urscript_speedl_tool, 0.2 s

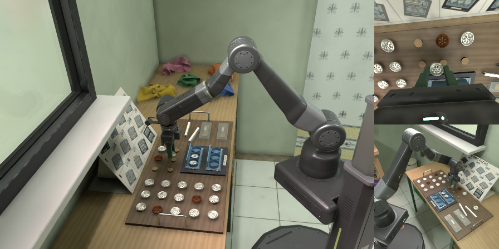R -109 862 1145, 0 100 0, 16 0 99, 37. Base. Camera 938, -3 53 84, 100 5 0

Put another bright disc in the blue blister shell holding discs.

speedl(in_tool([-0.190, 0.142, -0.040, 0.00, 0.00, 0.00]), a=5)
rq_move(174)
set_base([0.000, 0.000, 0.00])
